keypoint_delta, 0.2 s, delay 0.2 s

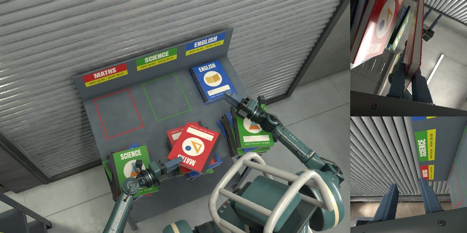R 233 1240 717, -84 -16 53, -9 98 16, 36. L 40 1264 438, 85 11 51, 0 -98 22, 12. Base. Camera 2302, 2 90 45, 100 -2 0

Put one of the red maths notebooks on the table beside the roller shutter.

R523499506470508336464508326 L494505539534482398534460412
